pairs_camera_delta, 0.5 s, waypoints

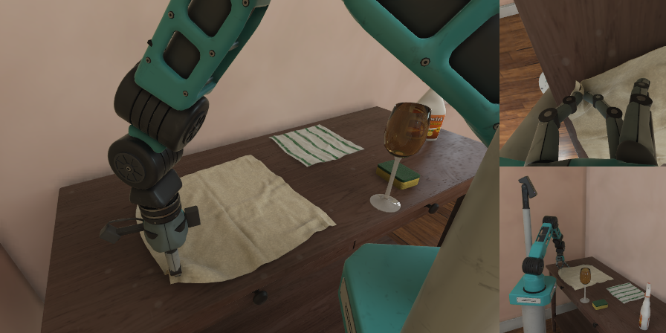R -131 176 486, 3 85 52, -35 -48 80, 0, tips 0 -8 123, 19 75 117, 0 6 124, -19 79 115. Camera 452, -3 -85 -52

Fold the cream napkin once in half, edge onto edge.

position x=+14 y=-30 z=-1 rotation rx=+0.1 ry=+2.5 rz=+1.3 thumb thumb_x=+0 thumb_y=+8 thumb_z=-4 index index_x=+0 index_y=+3 index_z=-2 middle middle_x=+0 middle_y=-11 middle_z=-5 ring ring_x=+0 ring_y=+1 ring_z=+0
